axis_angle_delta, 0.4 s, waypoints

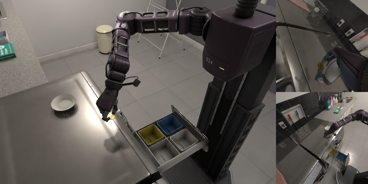R 533 -101 172, 3 2 -100, 87 50 3, 11, tips 15 23 90, 15 55 92, 6 38 54, -8 36 48, -18 35 44. Camera 716 401 758, -39 -64 -66, -85 52 0

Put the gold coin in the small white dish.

position: 8.5 -14.8 -0.1; rotation: 0.00 -0.03 -1.00 13.0; gripper: 0.0; thumb: 0.0 0.3 -0.1; index: 0.0 -0.3 -0.2; middle: 0.0 0.0 0.0; ring: 0.0 -0.1 0.1; little: 0.0 0.0 0.0
